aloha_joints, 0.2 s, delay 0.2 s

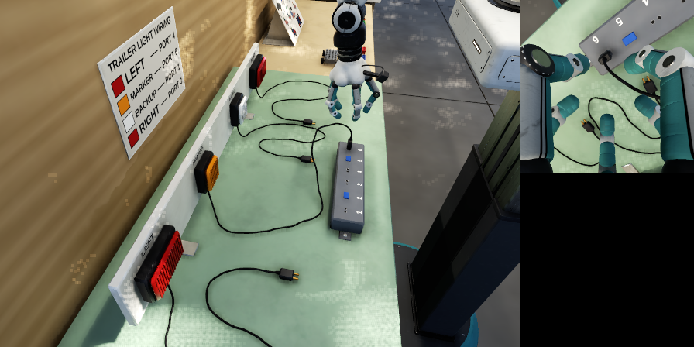R joints 12 43 132 -4 15 -7, 347 -63 186, -19 2 -98, 98 0 -19, 65, tips 0 -41 146, 38 -13 146, 23 32 146, -24 32 146, -38 -13 146. Torso joints 987. Base. Camera 413 811 705, 16 -72 -67, -98 -22 0
[0.203, 0.758, 2.310, -0.078, 0.262, -0.124, 0.41, 0.000, -0.041, 0.146, 0.038, -0.013, 0.146, 0.023, 0.032, 0.146, -0.024, 0.032, 0.146, -0.038, -0.013, 0.146, 0.987, 0.000, 0.000, 0.000]

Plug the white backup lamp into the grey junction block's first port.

[0.113, 0.838, 1.988, -0.050, 0.715, -0.037, 0.37, 0.000, -0.039, 0.147, 0.037, -0.012, 0.147, 0.023, 0.032, 0.147, -0.023, 0.032, 0.147, -0.037, -0.012, 0.147, 0.987, 0.000, 0.000, 0.000]
